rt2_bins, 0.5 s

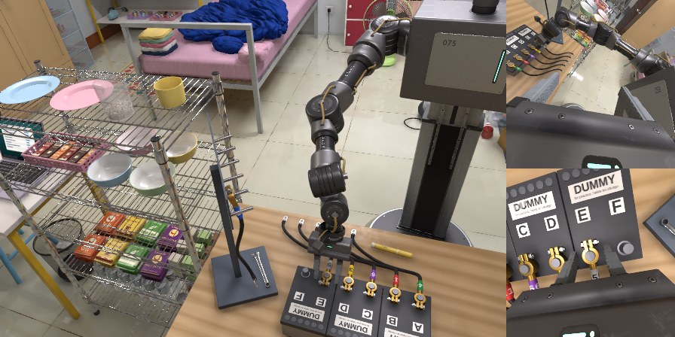R 739 -206 90, 38 6 -92, 15 -99 0, 46. L 374 131 538, 10 -86 -50, -88 -31 36, 110. Camera 1322 -11 1001, -64 -43 -64, -48 87 -11

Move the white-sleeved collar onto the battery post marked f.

0 128 128 128 128 128 128 247 128 128 128 128 128 128 0
